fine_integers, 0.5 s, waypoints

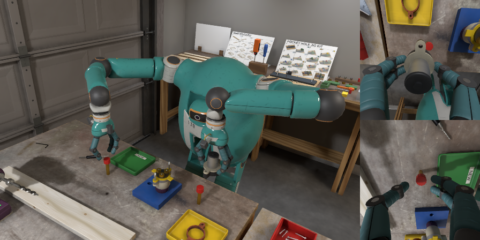R 492 -216 102, -1 0 -100, -100 1 1, 42, tips 0 -30 146, 12 29 147, -12 28 146. L 394 185 167, -1 2 -100, -1 -100 -2, 50, tips 0 34 145, 12 -33 146, -12 -33 146. Base. Camera 1100 511 721, -75 -48 -45, -56 83 4
49160,-21648,10217,22014,-22280,-93,4159,0,-3019,14560,1152,2884,14674,-1152,2817,14616,39366,18549,16728,-31202,148,80,4989,0,3358,14517,1152,-3335,14625,-1151,-3346,14622,0,0,0

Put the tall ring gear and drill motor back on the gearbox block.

49205,-21662,9992,22123,-22194,-56,4210,0,-3049,14565,1152,2915,14678,-1151,2854,14623,45227,3327,16569,-31213,289,35,3492,0,1177,13926,1151,-1582,14236,-1152,-1493,14229,-9,-12,0
